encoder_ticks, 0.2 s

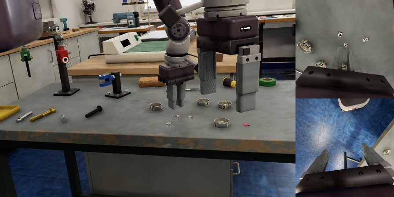R joints -2 26 42 94 0 19 2, 411 -175 181, 0 0 -100, 0 100 0, 94. L joints -2 72 13 75 162 -22 -60, 493 198 40, -2 11 -99, -98 -18 -1, 17. Torso joints 855. Camera 143 -570 333, 31 90 -31, 93 -35 -8
2025,2339,2526,3112,2051,2260,2068,94,2022,2866,2199,2905,3889,1802,1365,17,855

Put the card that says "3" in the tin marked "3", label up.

2024,2336,2538,3104,2049,2259,2070,94,2035,2901,2154,2934,3923,1827,1340,17,857
